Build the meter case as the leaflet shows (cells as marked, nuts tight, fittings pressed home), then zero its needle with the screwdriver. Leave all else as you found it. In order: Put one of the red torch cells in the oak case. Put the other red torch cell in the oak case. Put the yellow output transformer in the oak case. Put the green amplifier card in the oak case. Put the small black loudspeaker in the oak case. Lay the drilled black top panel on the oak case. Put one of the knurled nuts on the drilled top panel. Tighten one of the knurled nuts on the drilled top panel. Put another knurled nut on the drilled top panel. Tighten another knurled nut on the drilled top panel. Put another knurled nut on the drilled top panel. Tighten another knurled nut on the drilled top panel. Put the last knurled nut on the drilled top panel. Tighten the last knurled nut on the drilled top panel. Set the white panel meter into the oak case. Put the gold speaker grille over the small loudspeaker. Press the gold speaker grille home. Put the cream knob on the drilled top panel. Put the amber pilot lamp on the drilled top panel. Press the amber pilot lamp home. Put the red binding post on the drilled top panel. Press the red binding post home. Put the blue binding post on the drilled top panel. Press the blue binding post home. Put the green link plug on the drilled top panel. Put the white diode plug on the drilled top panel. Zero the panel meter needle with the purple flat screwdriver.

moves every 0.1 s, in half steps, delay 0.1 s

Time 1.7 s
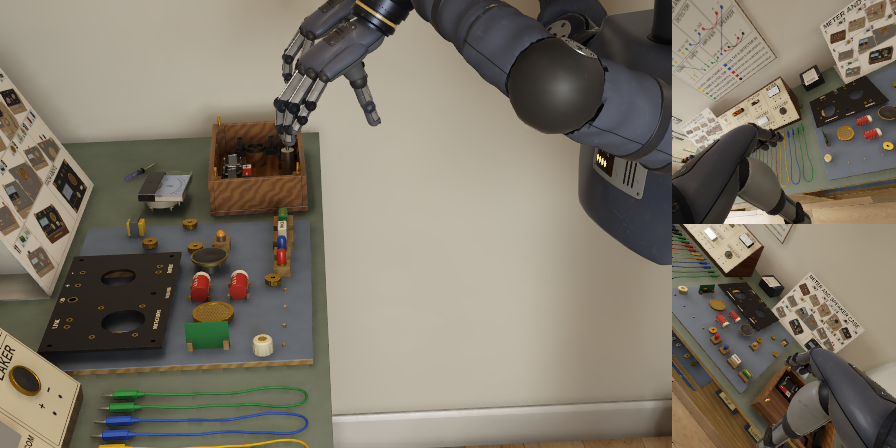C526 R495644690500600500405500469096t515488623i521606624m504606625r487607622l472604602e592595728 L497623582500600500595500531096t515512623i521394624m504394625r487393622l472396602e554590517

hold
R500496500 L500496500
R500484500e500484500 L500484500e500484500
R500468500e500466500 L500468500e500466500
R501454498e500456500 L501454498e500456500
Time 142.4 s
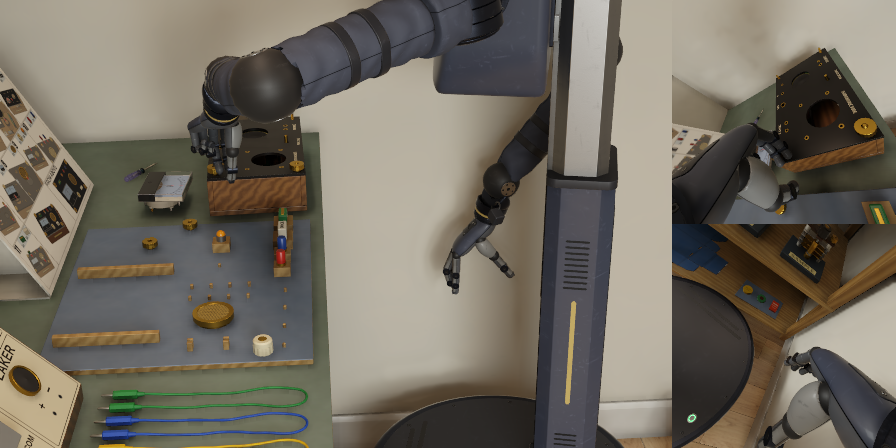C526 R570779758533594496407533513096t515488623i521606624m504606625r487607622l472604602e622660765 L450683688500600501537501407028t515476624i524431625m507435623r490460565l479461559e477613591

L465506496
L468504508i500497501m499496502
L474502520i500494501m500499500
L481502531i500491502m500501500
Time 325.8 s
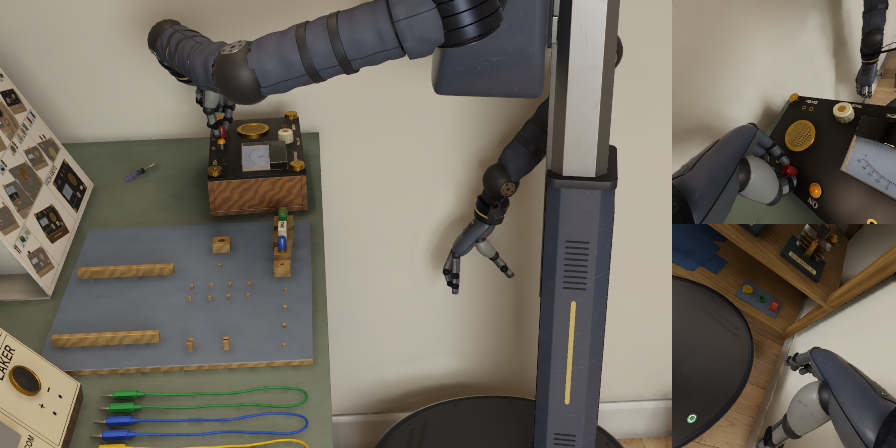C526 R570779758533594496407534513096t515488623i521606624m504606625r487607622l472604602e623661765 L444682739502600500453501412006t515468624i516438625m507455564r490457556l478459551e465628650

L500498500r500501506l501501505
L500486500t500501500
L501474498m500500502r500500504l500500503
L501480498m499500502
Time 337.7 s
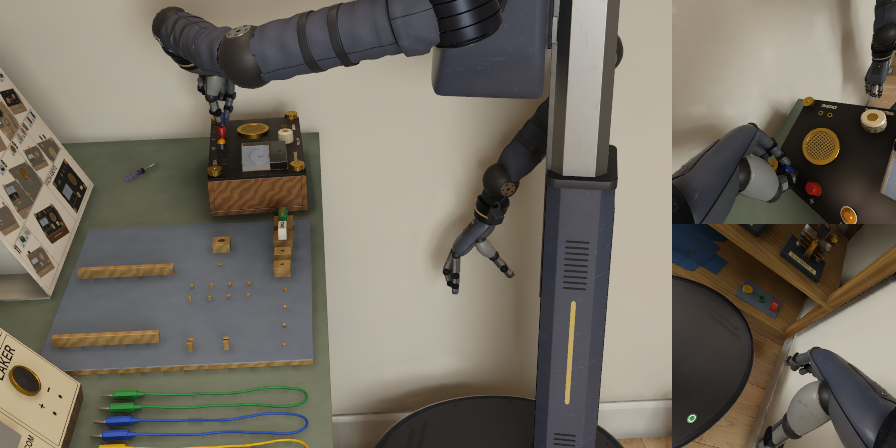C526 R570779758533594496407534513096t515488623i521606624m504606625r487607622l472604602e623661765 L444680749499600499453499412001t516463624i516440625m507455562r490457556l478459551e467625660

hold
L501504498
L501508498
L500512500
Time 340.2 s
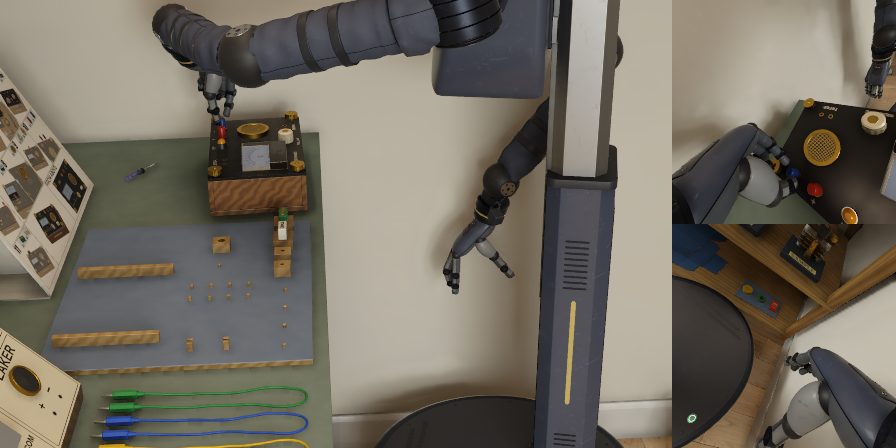C526 R570779758533594496407534513096t515488623i521606624m504606625r487607622l472604602e623661765 L444679749499600499453499412008t515470624i515437625m507457571r490460565l479461560e466624660

Lm499500502r500500502
Lt500495500i501505500m499500503
L500500500501500498500
Li500505500
L500502500t500496500i500505500
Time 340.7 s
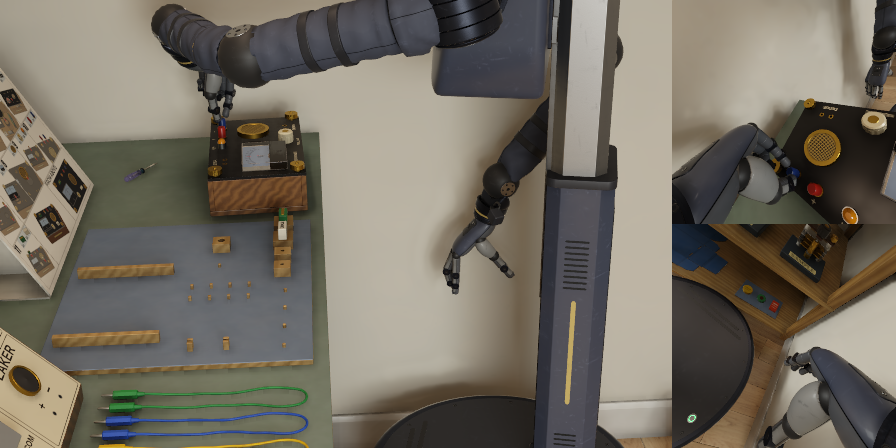C526 R570779758533594496407534513096t515488623i521606624m504606625r487607622l472604602e623661765 L444679749500600500453500412002t515466624i516441626m506457574r490460566l479461560e467625660

Lt500499499i500502499
L500502500t500493498i501508498m500500498r500500499l500500499
L500506500t500493498m500500497r500500497l500500497
L500512500
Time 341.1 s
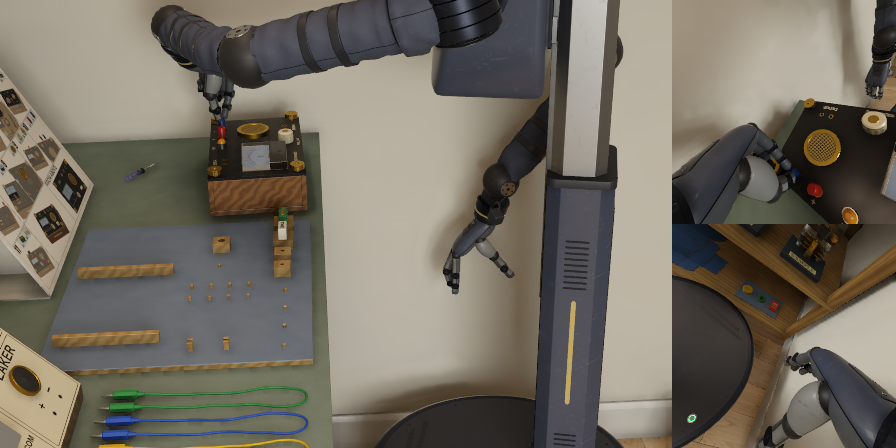C526 R570779758533594496407534513096t515488623i521606624m504606625r487607622l472604602e623661765 L444679749500600500453500412000t515462623i516445625m506457573r490460565l479461559e467625660

L498518499m500500497r500500497
L498524499l501499498
L498528499i501504498m500500498r500499498
hold
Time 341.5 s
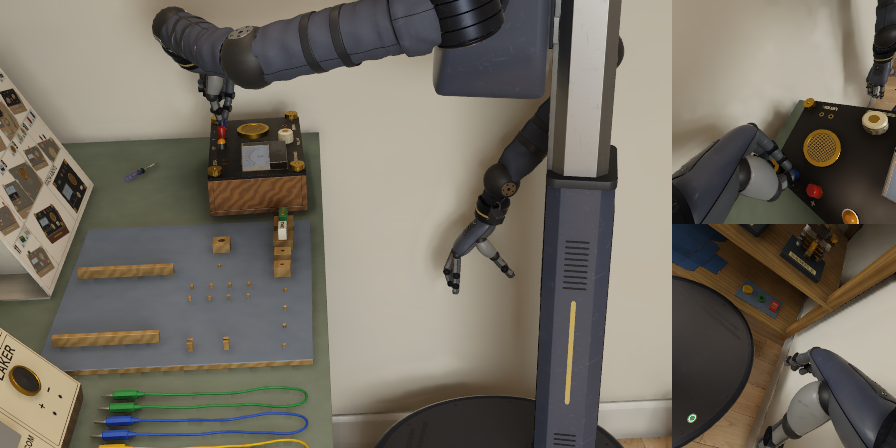C526 R570779758533594496407533513096t515488623i521606624m504606625r487607622l472604602e623661765 L444680749500600501453500412000t515461623i516446625m506457570r490459561l479460556e467625661

L497526498m500500499
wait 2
L498498499
L498476499
L497474500
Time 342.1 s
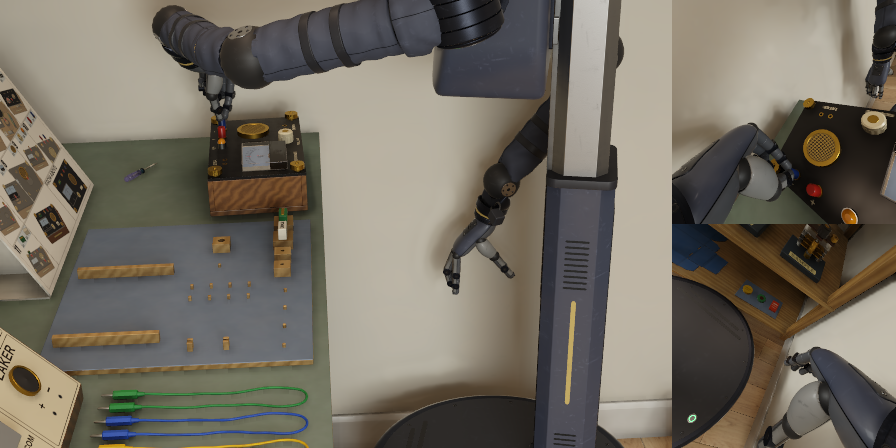C526 R570779758533594496407534513096t515488623i521606624m504606625r487607622l472604602e623661765 L444678749500600500453500412000t515459623i517447624m506457569r491459561l479460555e466625660

Lt501496499i501504499m500500499
Lt500502502i499497502m500500505r500501505l500501504
Lt501498500i500501500m500500504r500501504
Lt500504501i499495501m500500503r499500502l500500502
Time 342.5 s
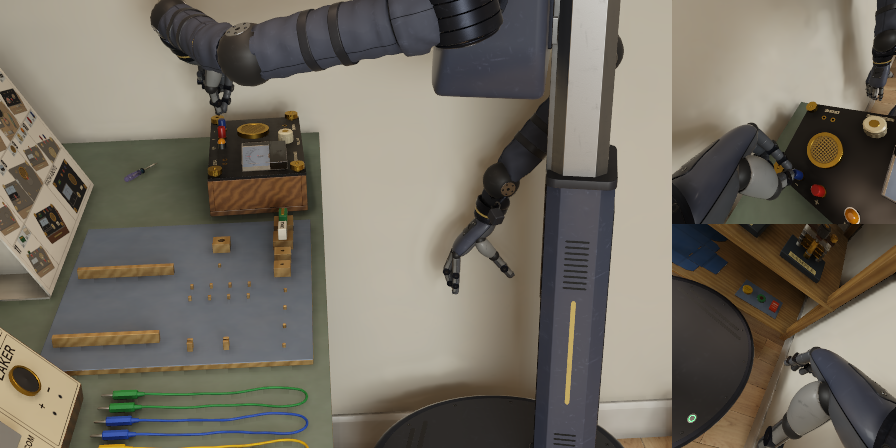C526 R570779758533594496407533513096t515488623i521606624m504606625r487607622l472604602e623661765 L444676749500600500453500412000t515460624i517446625m506457571r491459563l479461557e466624660

Lt500509502i499491502m500500504
Lt500520503i500481503m499499518l500500499
Lt499538502i504461502m498473545r500500501l500501500
Lt500540499i507459498m499448548l500501501
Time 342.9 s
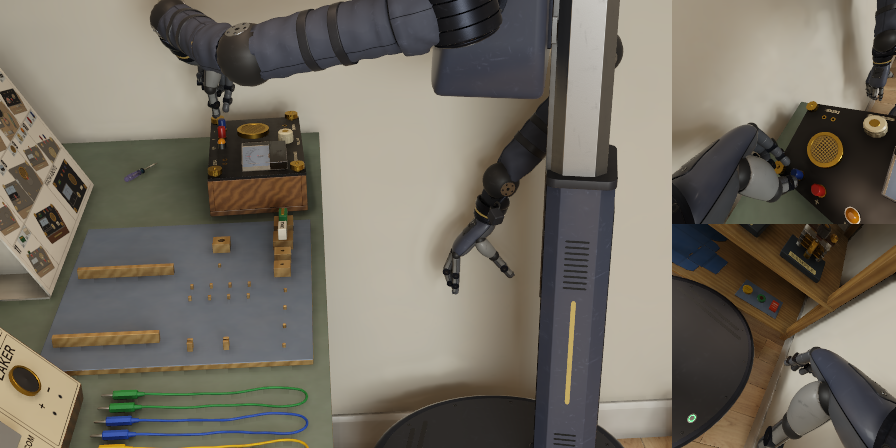C526 R570779758533594496407534513096t515488623i521606624m504606625r487607622l472604602e623661765 L444676749500600500453500412023t515479627i517426628m505455593r490459564l479461558e466624660

Lt500532496m501440532r500500502
Lt501518496i505485496m502458509l500500501
hold
Lt500504499i501497499
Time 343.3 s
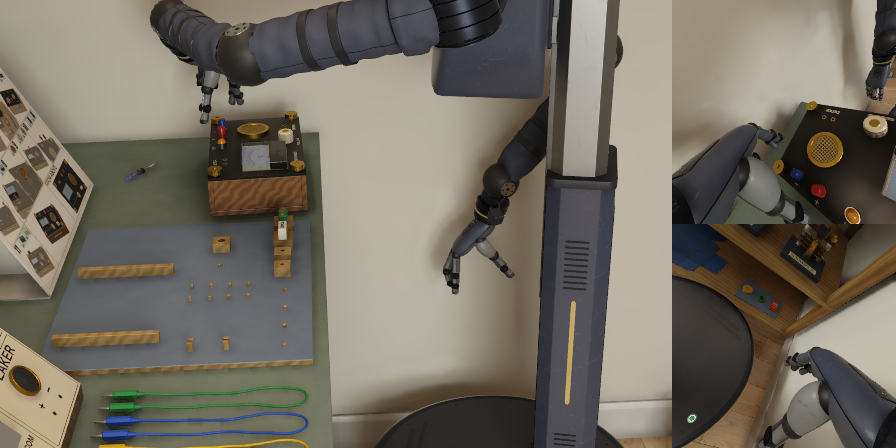C526 R570779758533594496407534513096t515488623i521606624m504606625r487607622l472604602e623661765 L444676749500600500453500412096t515511623i524396625m506395625r490459566l478461559e466624660

Lm500498500
L502500494500502500500t500496501i500504500m500505500e498494493
L512500471500512500500t500488501i500512501m500512500e492496471
L521500443500522500500t500489501i500512500m500512500
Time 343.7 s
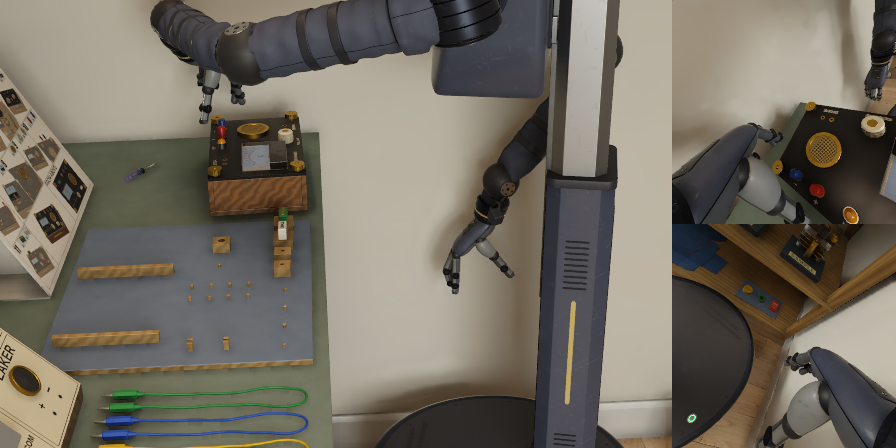C526 R570779758533594496407534513096t515488623i521606624m504606625r487607622l472604602e623661765 L444676748500600500451500413096t515510624i524398626m506397625r490459566l478461559e466623659

L530502422500530500500t500487500i500507499m500512500
L535500413500534500500t500488500i500508499m500512500
L536502409500536500500t500487500i500512500m500512500
L537502410498538499500t500486500i500512500m500512500e500504429
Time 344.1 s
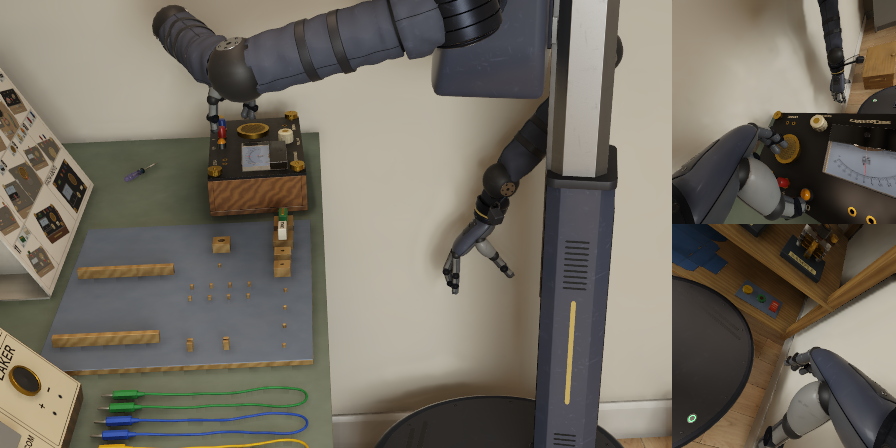C526 R570779758533594496407534513096t515488623i521606624m504606625r487607622l472604602e623661765 L452676729499600500431499428063t515492624i524414625m506415625r490459566l478461559e464626642

L537502410500538497500t500488500i500512500m500512500e500500434
L537502410500538497500t500490500i500512500m500512500
L536502409498536499500t500491500i500512500m500512500
L536502409498536499500t500491500i500505500m500505500
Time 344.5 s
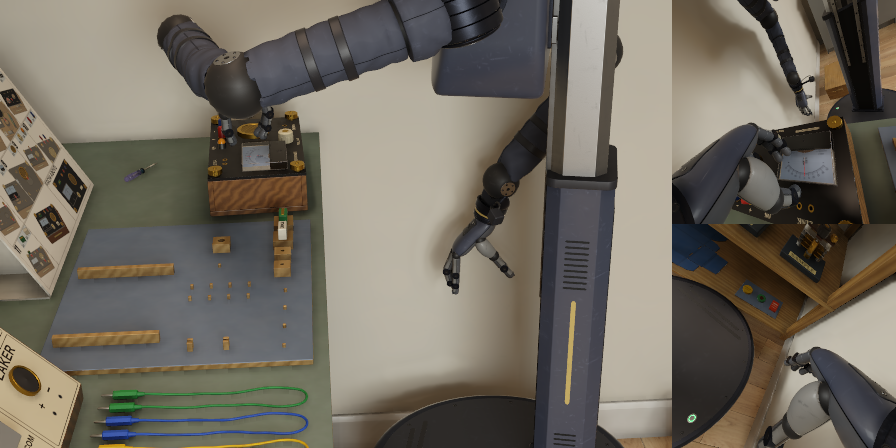C526 R570779758533594496407534513096t515488623i521606624m504606625r487607622l472604602e623661765 L460677709499600500414500450035t515479624i524429625m506429625r490459566l478461559e465626627

L537502410498538499500t500498500i500505500m500505500
L537502410498538499500t500497500i500503500e513494441
L537502410498538499500i500502500m500502500e514490440
L536504411498536499500t500492498i500504499m500504499r500500498l501500499e516492444
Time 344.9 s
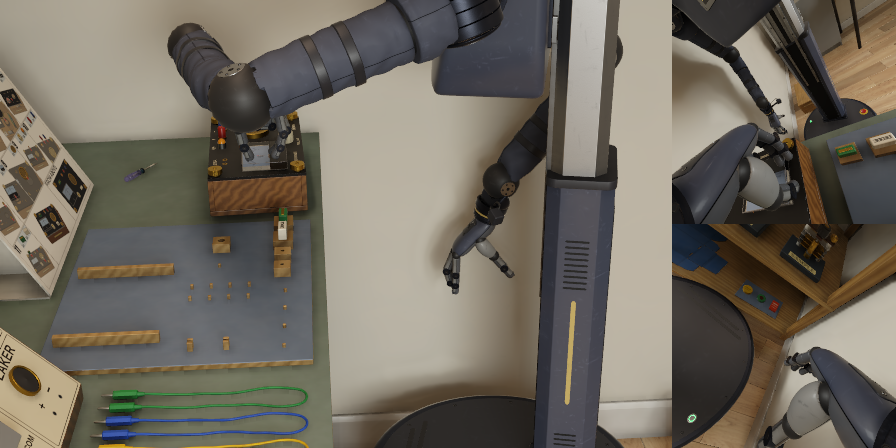C526 R570779758533594496407534513096t515488623i521606624m504606625r487607622l472604602e623661765 L467677692499600500404499472026t515475624i524433625m506434625r490459566l478461559e467626617

L534510417498534499500t500498500i500502500m500501500r500501500l501500500
L528520428498532499500t500493498i500504499m500504499r500500499l501500499
L517530455498520499500t500502501i500499501m500498501r500500501l500500501
L506534482i500498500
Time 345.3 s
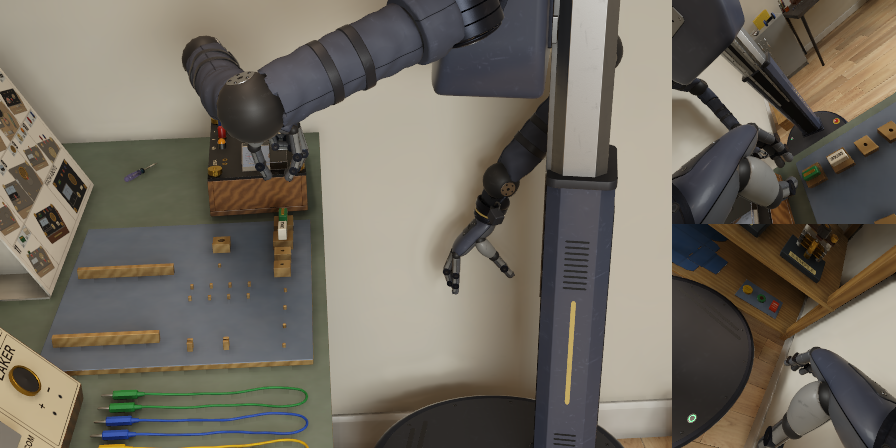C526 R570779758533594496407534513096t515488623i521606624m504606625r487607622l472604602e623661765 L474680676500600500400500496018t515469623i524437625m506437625r490460565l479461559e471625605

L501524496
Li500499500m500499500
hold
hold
L503520500
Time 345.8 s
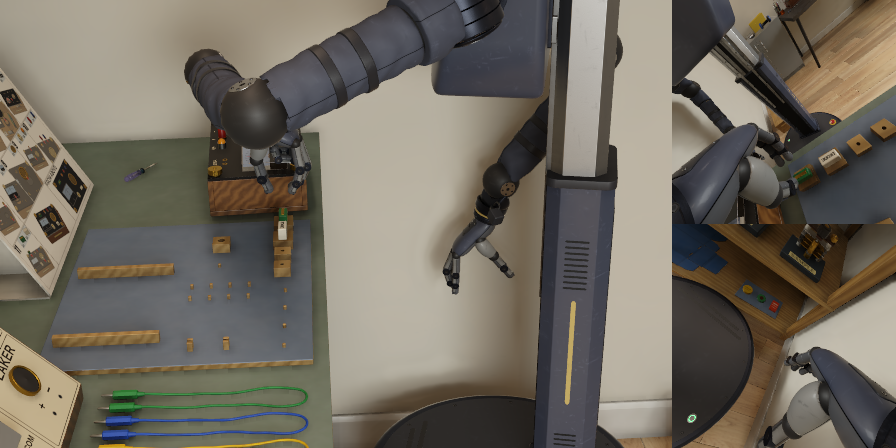C526 R570779758533594496407534513096t515488623i521606624m504606625r487607622l472604602e623661765 L474684675500600500400500497023t515472624i524434625m506434625r490459566l478461560e472627604

L503542500
L503546500
L500536500
L500530500
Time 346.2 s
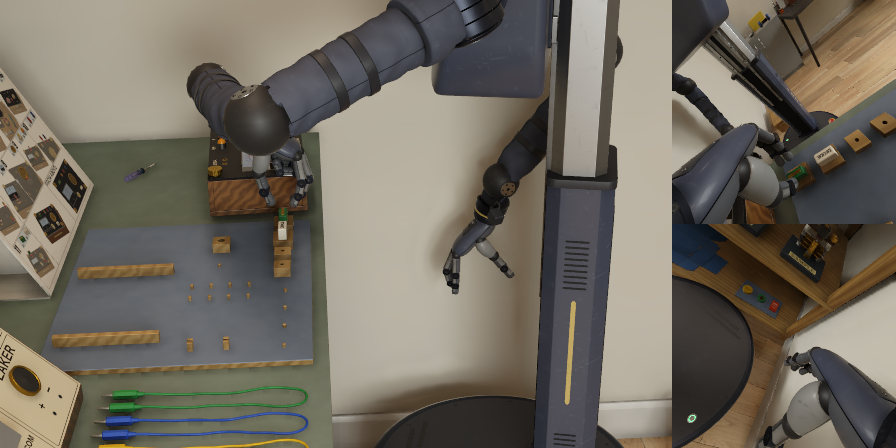C526 R570779758533594496407534513096t515488623i521606624m504606625r487607622l472604602e623661765 L475692675500600500400500497023t515472624i524434625m506434625r490459566l478461560e473631605

L500526500
L500516500
L500506500
hold
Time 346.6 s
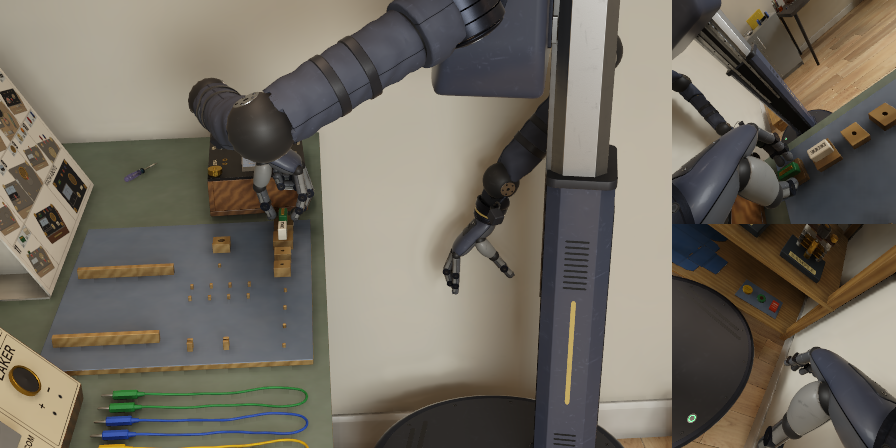C526 R570779758533594496407534513096t515488623i521606624m504606625r487607622l472604602e623661765 L475696675500600500400500497023t515472624i524434625m506434625r490459566l478461560e474633606

hold
Lt500495500i500504500m500505500
Li500505500
Lt500495500i500505500m500505500
Lt500495500i500506500m500506500
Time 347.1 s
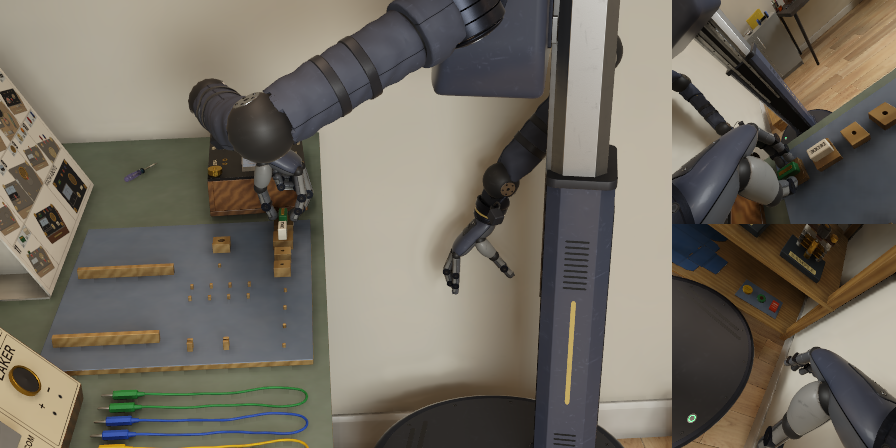C526 R570779758533594496407534513096t515488623i521606624m504606625r487607622l472604602e623661765 L475697675500600500400500497017t515469625i524437626m506437626r490459566l478461560e474633606

Lt500496500i500505500m500505500
L500500500500498500500t499500500m500501500
Lt501488496i499505498m500505497r500500499l501500499
Lt502476490i498510495m499510494r500500497l501500497
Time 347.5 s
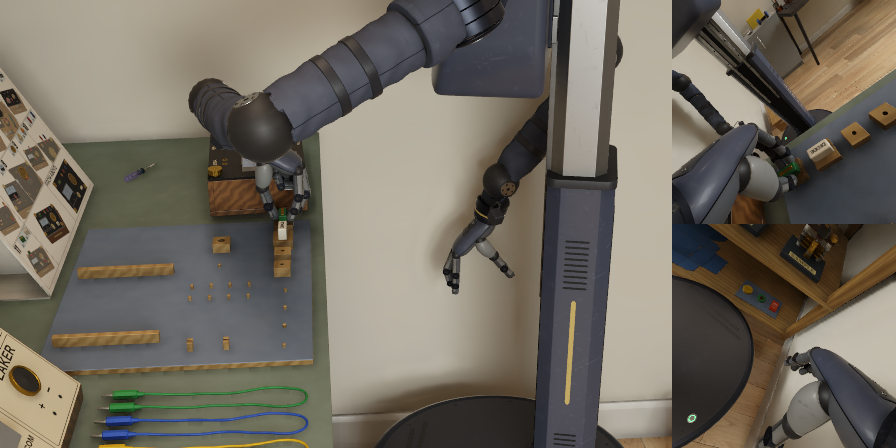C526 R570779758533594496407534513096t515488623i521606624m504606625r487607622l472604602e623661765 L475696675500600500400500496011t515467625i524441626m506441626r490459566l478461560e474633606

L500496500t504468485i497514494m499514492e496490499
L498472503t504470486i497514494r500500497
L494444508i497515494m499515493r500500497l501500497
L486430522t503472487i497516494
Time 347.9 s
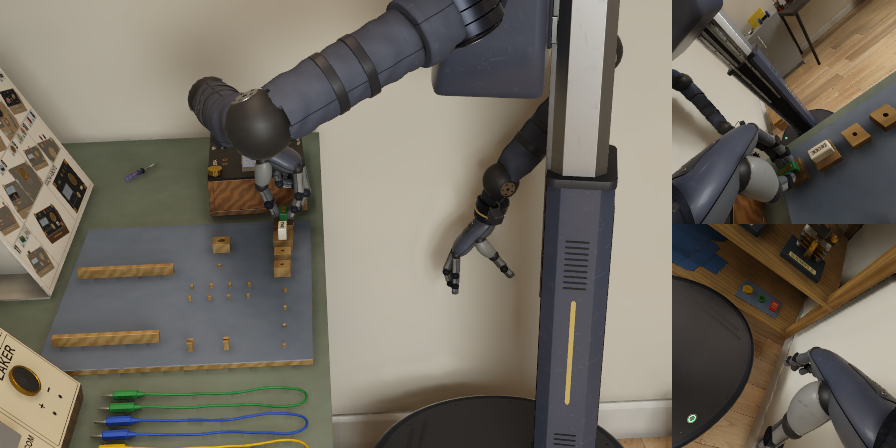C526 R570779758533594496407534513096t515488623i521606624m504606625r487607622l472604602e623661765 L474694675500600500400500496008t515464624i524441625m507441625r490460563l479461557e473631605

L473432537r500500497
L459444556500498500500r500500497l500500498
L449456572
L444464578500498500500
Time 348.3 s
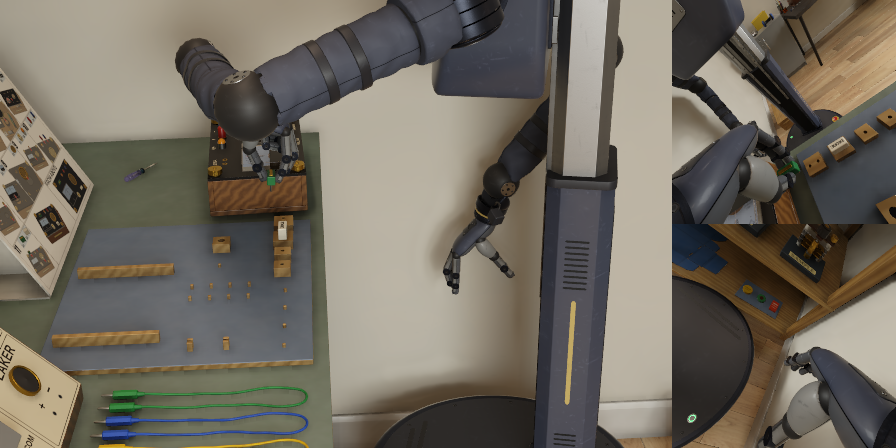C526 R570779758533594496407533513096t515488623i521606624m504606625r487607622l472604602e623661765 L469680682500600500400500495008t515464624i523441626m506441625r490460560l479461554e468626612

L444468578500498500500r500499498l500499498e476478586
L444470578500496500500e480474591
L445474577
L453498567r500499499l500499499
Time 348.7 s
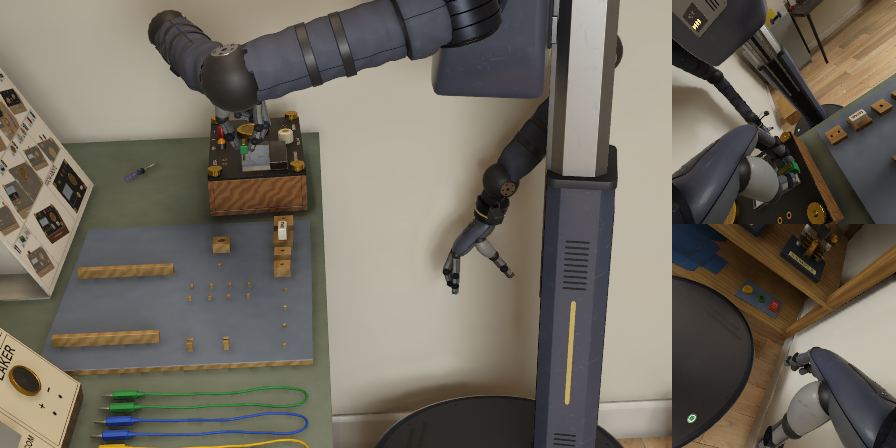C526 R570779758533594496407534513096t515488623i521606624m504606625r487607622l472604602e623661765 L455672701501600500400501493008t515464624i523441626m506441625r490459557l479460552e463621636

L464524553500498503500
L479538530
L491538508r499499499l500499500
L498524499
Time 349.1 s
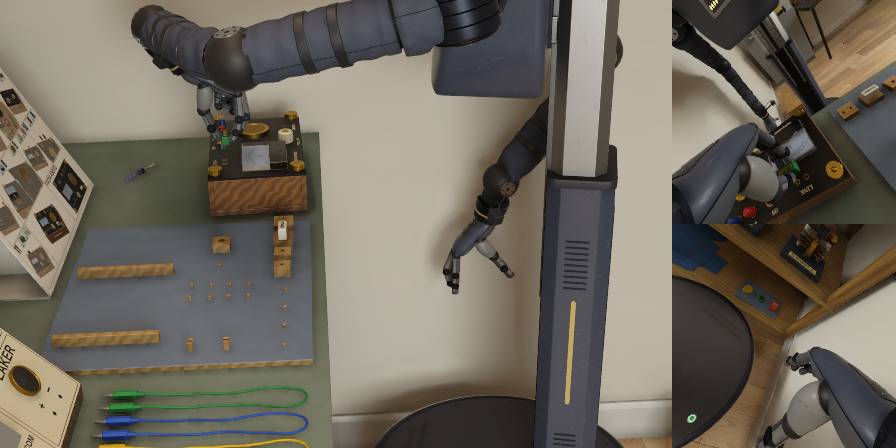C526 R570779758533594496407534513096t515488623i521606624m504606625r487607622l472604602e623661765 L449676711500600499400500492008t515464624i523441626m506441625r490458557l478459551e463622647

hold
hold
L497504500501502496500
L494508501503504490500
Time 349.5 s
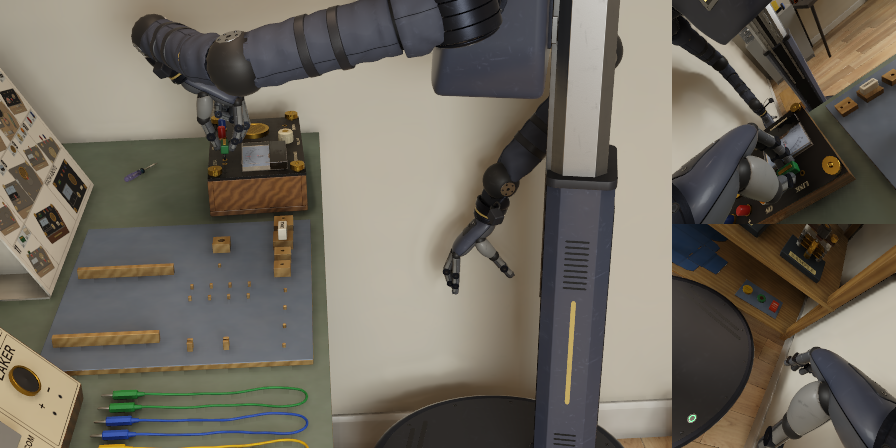C526 R570779758533594496407534513096t515488623i521606624m504606625r487607622l472604602e623661765 L448679711500600500400500492008t515464624i523441626m506441625r490458556l478458551e464623647

L496510499
L498508499
L500506500
L500506500
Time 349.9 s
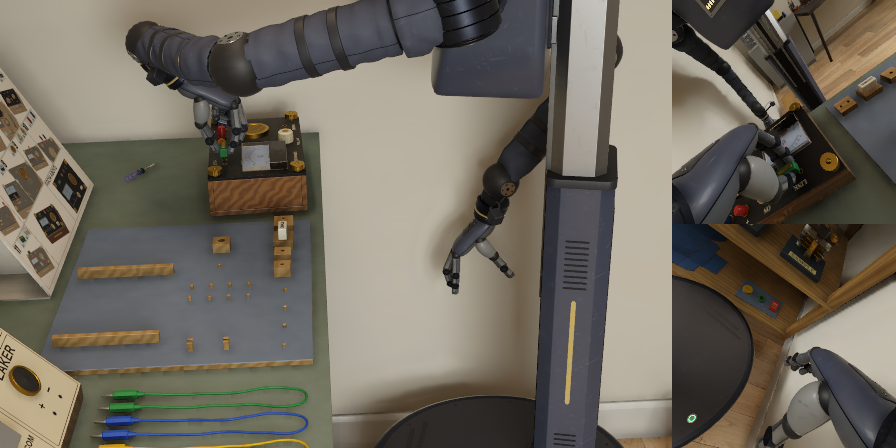C526 R570779758533594496407534513096t515488623i521606624m504606625r487607622l472604602e623661765 L448681711505600501400505494008t515464624i523441626m506441625r490458556l478458551e464624650

hold
hold
hold
L500508500
